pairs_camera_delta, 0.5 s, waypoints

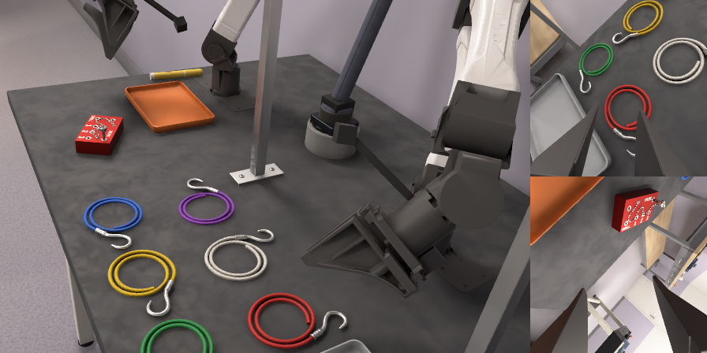R -298 -252 1059, -44 86 -26, 37 -9 -92, 75. L 58 89 634, -76 62 20, 23 -3 97, 45. Camera 1274, 9 -83 -55

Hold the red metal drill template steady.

R: position x=-1 y=+14 z=-21 rotation rx=+12.1 ry=-21.6 rz=-3.6 | L: position x=-40 y=-20 z=+17 rotation rx=-17.8 ry=+22.3 rz=+12.5
